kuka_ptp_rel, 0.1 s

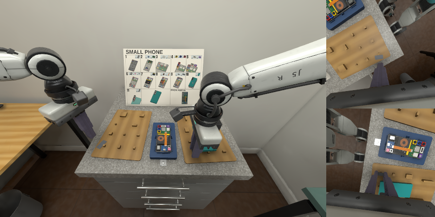R joints 127 26 -128 117 -66 60 -18, 381 -114 27, 1 0 -100, 100 3 1, 21. L joints 125 53 -123 111 107 -81 117, 426 268 66, 0 1 -100, -92 39 0, 0. Torso joints 310. Base. Head 0 40. Camera 155 0 418, 76 0 -64, 0 -100 0

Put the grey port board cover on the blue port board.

R: PTP_REL {A1 0.45, A2 0.16, A3 1.32, A4 -0.49, A5 1.02, A6 1.50, A7 -2.28}
R: GRIP(19.4)
